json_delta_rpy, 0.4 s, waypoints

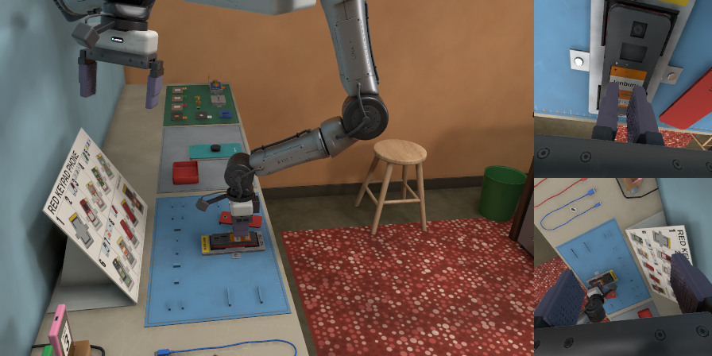R 527 168 517, 19 -3 -98, 52 -84 13, 94. L 177 123 47, 0 0 -100, -70 -71 0, 13. Base. Camera 981 804 771, -71 -53 -48, -61 80 2

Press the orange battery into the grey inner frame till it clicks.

{"right": {"position": {"x": 0.0, "y": -0.1, "z": 0.0}}, "left": {"position": {"x": -0.3, "y": -1.9, "z": -13.1}}, "base": {"forward": -0.1, "left": 0.0, "turn_left": 0.0}}
